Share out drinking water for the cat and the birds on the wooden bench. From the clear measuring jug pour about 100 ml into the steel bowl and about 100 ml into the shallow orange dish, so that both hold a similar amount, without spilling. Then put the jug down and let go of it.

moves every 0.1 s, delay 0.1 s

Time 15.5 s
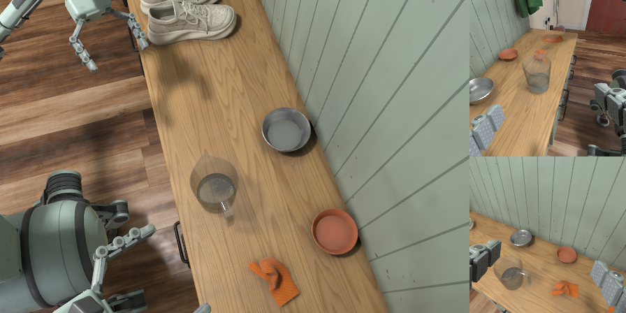C568 R480633262566546559560516421116e437670172 L435674379549546426423482439116e339693400

hold
R500502500 L500502500
R500508500e500508500 L500508500e500508500
R500515500e501516500 L500515500e500516500
R500522500e500521500 L500522500e500521500
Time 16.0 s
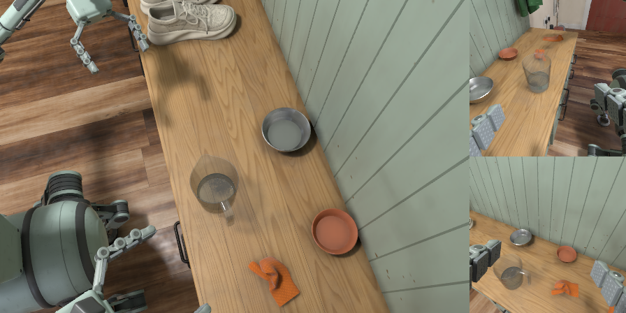C568 R480637262566546559560516421116e437674172 L435678379549546426423482438116e339697400

R500525500e497524499 L500525500e499523498
R500525500e497523498 L500525500e499522498
R500521500e499520499 L500521500e500520500
R500519500e501520500 L500519500e500520501
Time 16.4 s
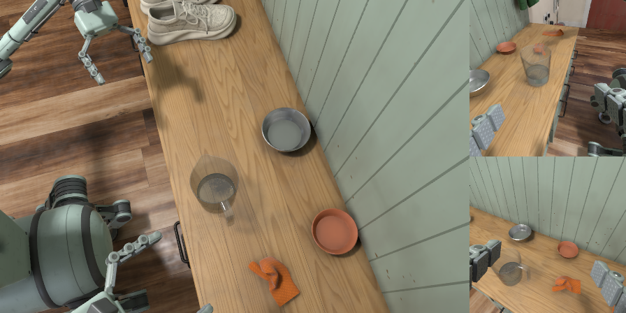C568 R480648262566546559560516421116e436684171 L435690379549546426423482439116e338707399

R500520500e501520501 L500520500e500520501
R500521500e500521500 L500520500e500521500
R500520500e500521500 L500520500e500521500
R500519500e501519501 L500519500e501520501
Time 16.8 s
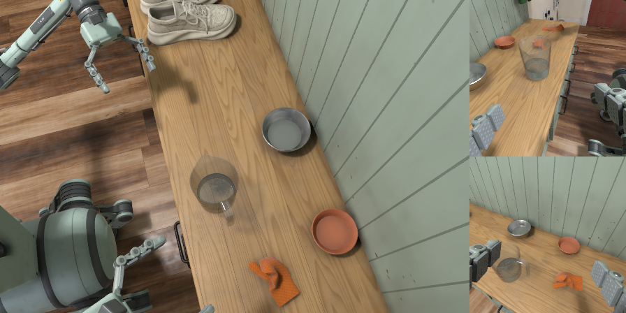C568 R480656262566546559560516421116e436694171 L435698379549546426423482439116e338716399

R500514500e505516503 L500514500e502517502
R500506500 L500506500e502509502
hold
hold
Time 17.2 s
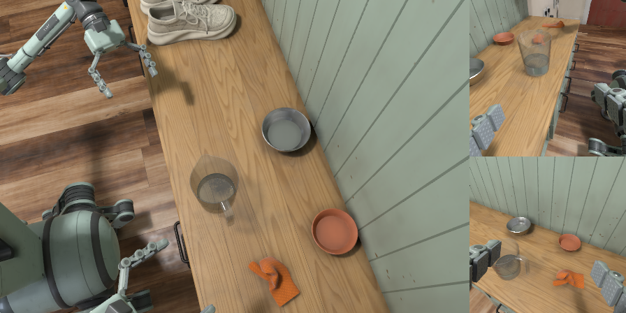C568 R480660262566546559560516421116e437698172 L435701379549546426423482439116e339720400

hold
hold
R500505502499500500460
R500510505499501501460
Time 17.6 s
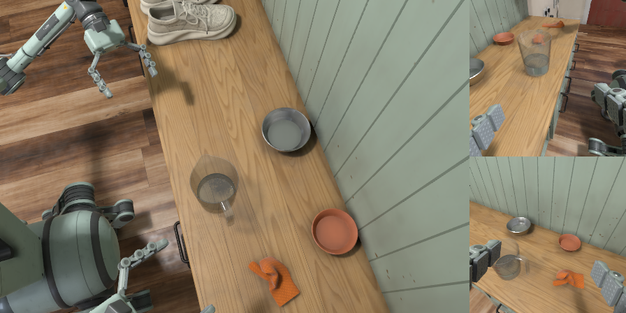C568 R480661262566547559560515421116e437698172 L435702379549546426423482439116e339720400

R504516511498502501460
R508522516497503502500
R511529522496504502500
R512533526496505502500
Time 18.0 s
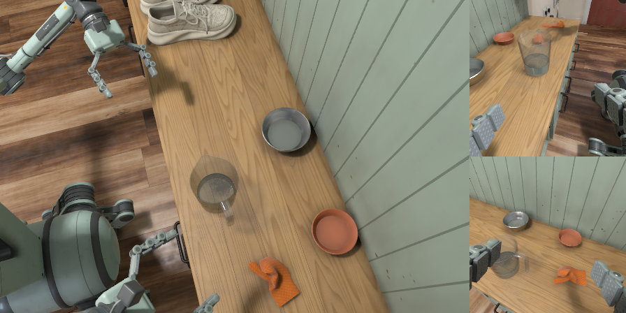C568 R484672271568552553555512417116e440700177 L435702379549546426423482439116e339720400

R510536527496504502500
R506538527496504503460
R502540526496504503460
R498540525496503502460
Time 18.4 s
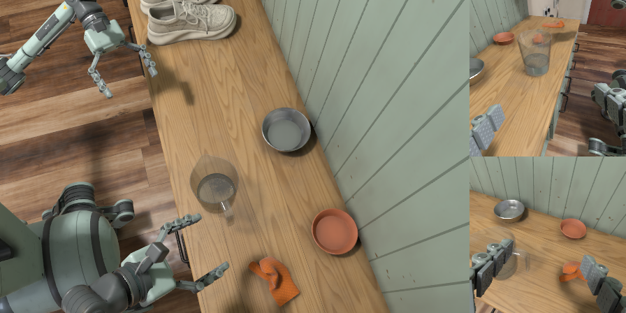C568 R486690283569557545549509413076e444707188 L435702379549546426423482438116e339720400

R493541523496503502460
R489541521496504502460
R485541515496503502460
R484539510497503502466e494512506
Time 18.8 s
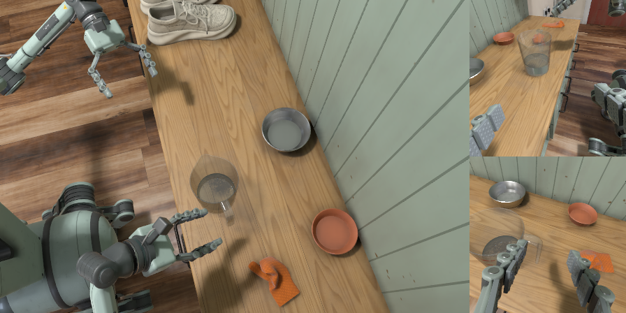C568 R480708291569562537544505410037e443715196 L435702379549546426423482439116e339720400

R492533508498503502500e499503501
R502526507498502502500e501500501
R507517505498501501500
R507509504
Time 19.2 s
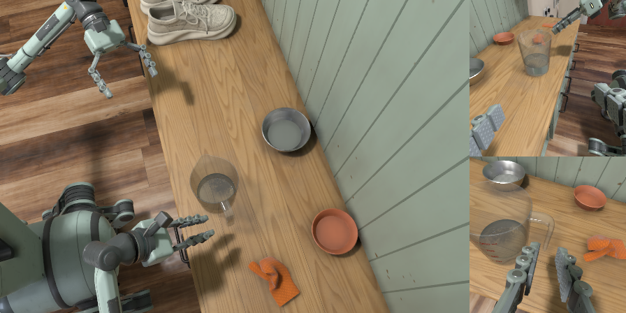C568 R481718293569564533541503409024e443716197 L435702379549546426423482439116e339721400

R504504502
hold
hold
hold
R504502501
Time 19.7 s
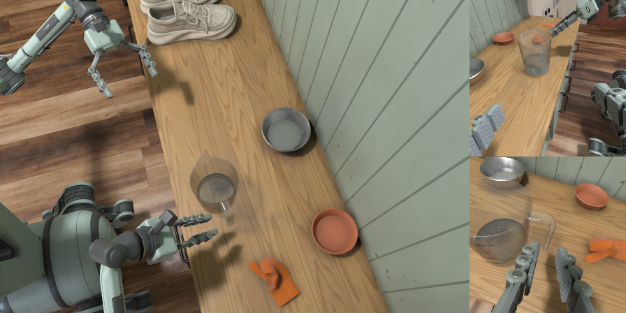C568 R482719294569564533541503409024e442717197 L435702379549546426423482439116e339721400

R508506503
R512512506
R517517507
R519519508
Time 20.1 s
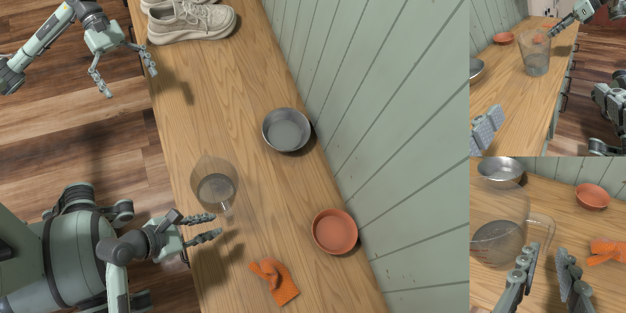C568 R487724296569564533541503409024e442718198 L435702379549546426423482439116e339721400

R518518509500500500500
R517516508
R516515507
R513511506
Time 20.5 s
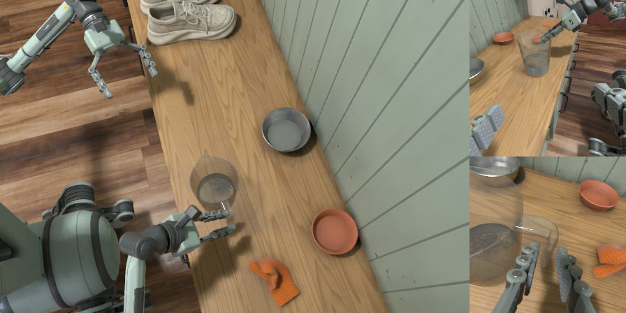C568 R494730300569564533541503409024e441719200 L435702379549546426423482439116e339721400

R508507504
R503503502
hold
R500500500
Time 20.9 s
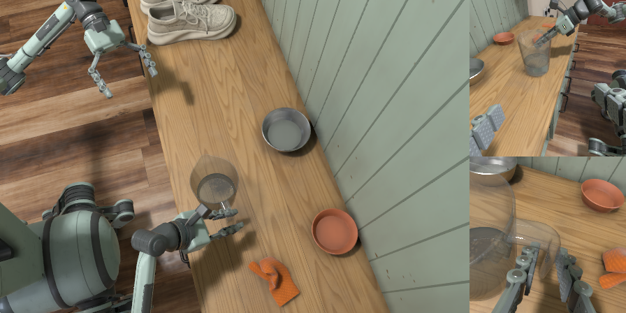C568 R497733301569564533541503409024e441720201 L435702379549546426423482439116e339721400

hold
R500500500500500500476
R500500500
hold
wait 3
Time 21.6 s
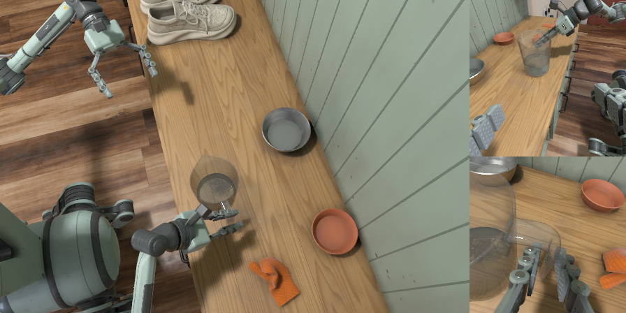C568 R497733301569564533541503409009e441720201 L435702379549546426423482439116e339721400

hold
hold
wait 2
R500499500
R500496500
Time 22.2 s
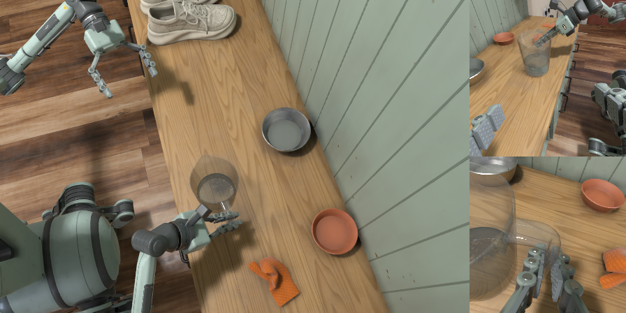C568 R497733301569564533541503409009e441720201 L435702379549546426423482439116e339721400

R500491500
R501481500
R504473502500500500500
R514470506498500499500
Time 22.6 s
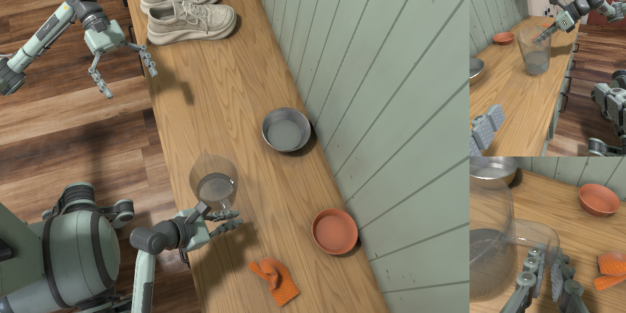C568 R498726301570564532541500409009e444717203 L435702379549546426423482439116e339721400

R525470510494500497500
R535477515492500496500e523472525
R543486518490500495500e524464525
R546491518489500494500e523459525
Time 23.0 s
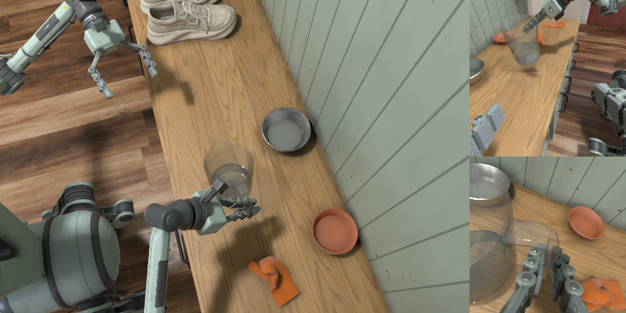C568 R513717308574564522540484410009e455705215 L435702379549546426423482438116e339720400

R546492518489500494500e522453526
R546492518489500495500e518451529
R546491518489500495500e513452534
R545491518488499494500e507459538
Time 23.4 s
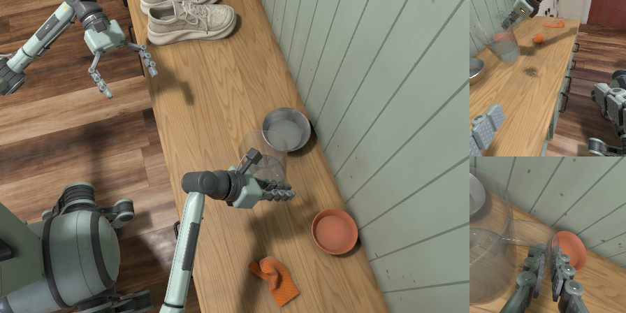C568 R534714316580560508537462415009e462683230 L435702379549546426423482438116e339720400

R543492517488499494500e502467544
R535493515488499494500e498474544
R525493513488499494500e495481541
R515495511489499494500e493487533
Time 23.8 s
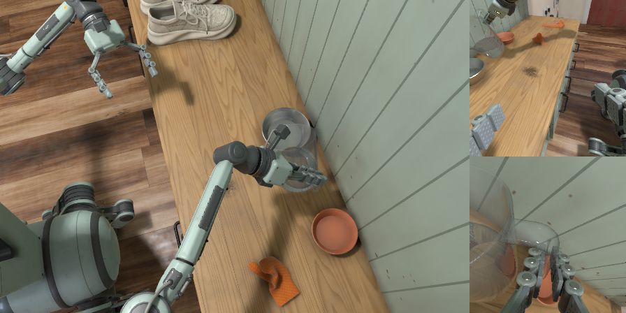C568 R550711323585553496533442426009e461671249 L435702379549546426423482438116e339720400

R508496509489499495500e492490528 Le500501500
R503498506490500496500e493491522
R500500505492500497500
R499495503495500497500
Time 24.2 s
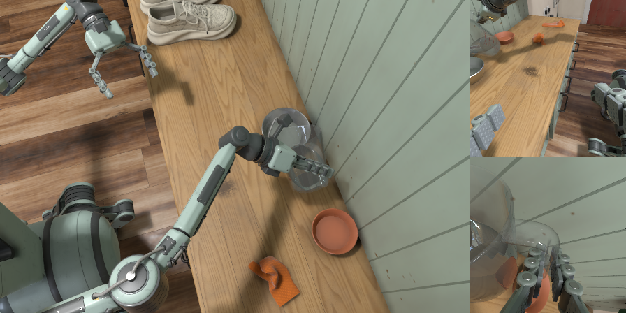C568 R552710327589545488528428436009e458668260 L435702379549546426423482439116e339721400

R498499502498500499500
hold
hold
hold
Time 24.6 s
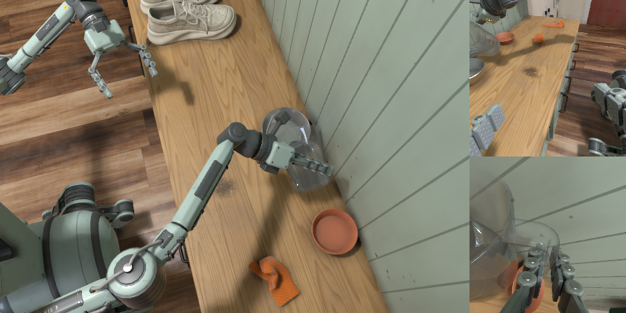C568 R552710327589543487527426438009e457668261 L435702379549546426423482439116e339721400

hold
hold
hold
hold
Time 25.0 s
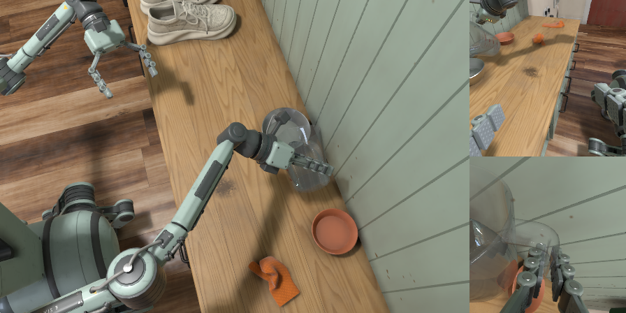C568 R552710327589544487527426438009e457668261 L435702379549546426423482439116e339721400

hold
hold
hold
hold
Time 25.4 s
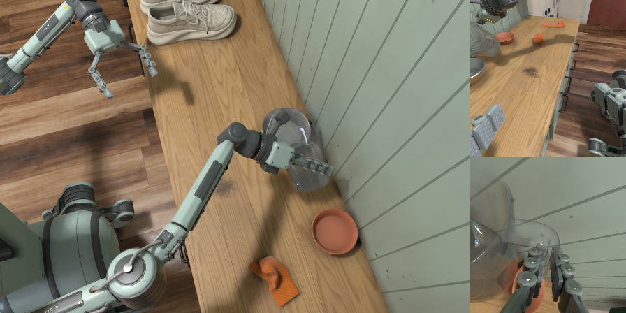C568 R552710327589544487527426438009e457669261 L435702379549546426423482439116e339721400

hold
hold
hold
hold
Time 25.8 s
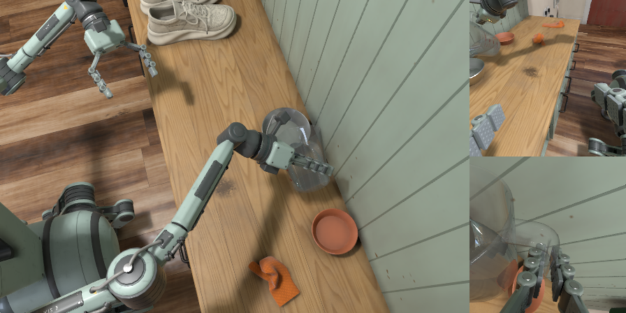C568 R552710327589544487527426438009e457669261 L435702379549546426423482439116e339721400

hold
R499497502497500499500
R498495505494500497500
R496493508492500496500
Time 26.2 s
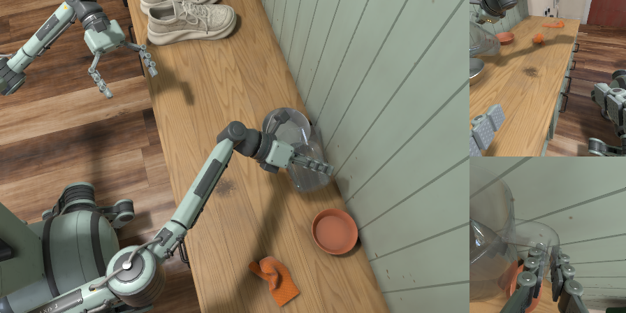C568 R551709328590541485525423442009e456669264 L435702379549546426423482439116e339721400

R496491508491500496500
R496490509491500496500
R496491508492499497500
R497494506496499498500
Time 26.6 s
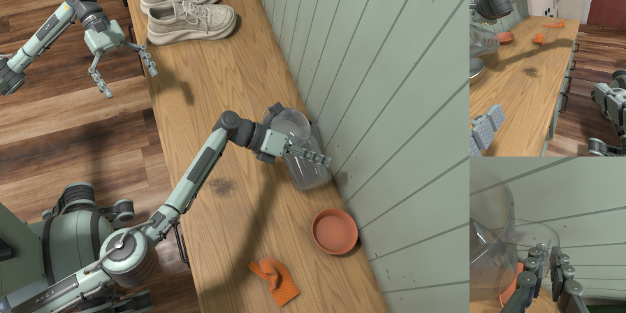C568 R550706332592533480521414454009e452669271 L435702379549546426423482439116e339721400

R499496502499500499500
hold
R500498500499500500500
R499498501499500499500
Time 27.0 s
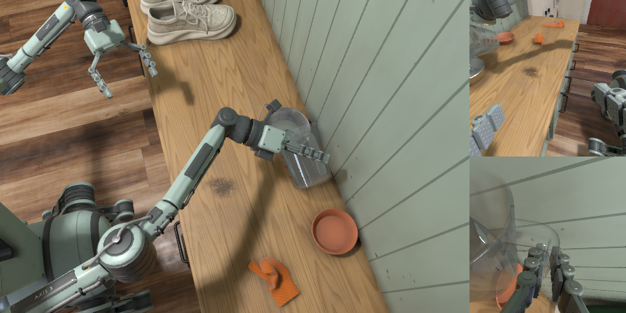C568 R550705333593531479520412456009e451669273 L435702379549546426423482439116e339721400

R499498502
R499498501499500500500
R499497501
R499497502499500499500
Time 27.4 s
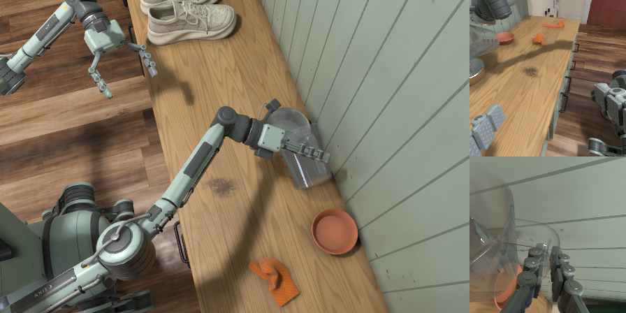C568 R549705333593530479519412457009e451670273 L435702379549546426423482439116e339721400

R499497502499500499500
R499498502499500499500
R500497501
R499498501499500500500
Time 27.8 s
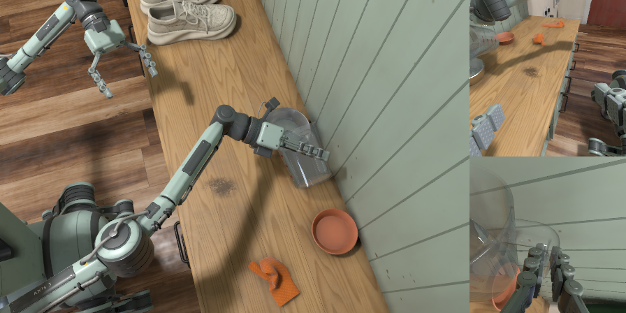C568 R549704334593528478518410459009e450670275 L435702379549546426423482439116e339721400

R499498501499500500500
R499497502499500499500
hold
R500501498502500501500
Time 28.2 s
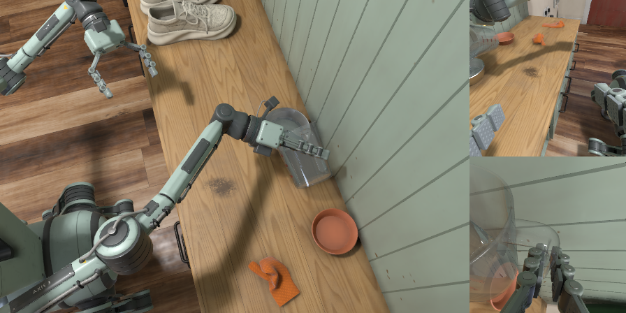C568 R549704334594527478517410461009e449670276 L435702379549546426423482439116e339721400

R502504494505500503500
R504507491509500504500
R505509489512500505500
R504509489511500505500
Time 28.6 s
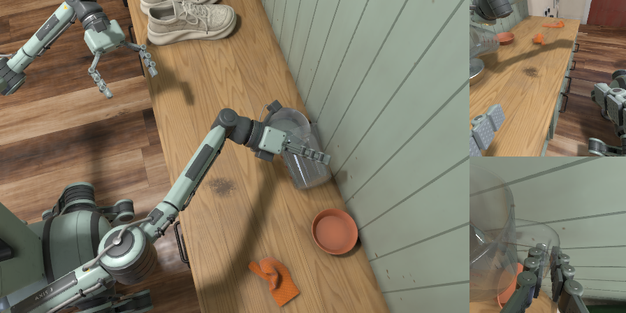C568 R550707331592535482522416450008e453669269 L435702379549546426423482439116e339721400

R503506492508500503500
R502503496506500502500
R501501497504500502500
R501496497
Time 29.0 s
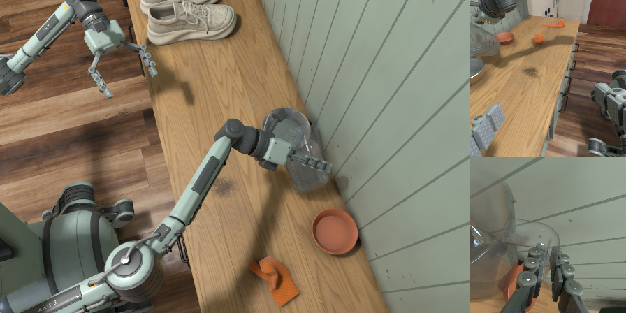C568 R551709328590541485526423442008e456669264 L435702379549546426423482439116e339721400

R501492496
R502486491500501500500
R504482484
R507480476501502500500
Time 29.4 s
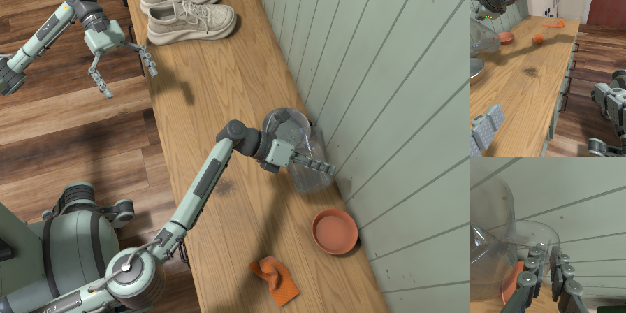C568 R553704324590541485525422442008e458665259 L435702379549546426423482439116e339721400

R509482468
R511488461500502500500
R512494457499503500500
R513498457
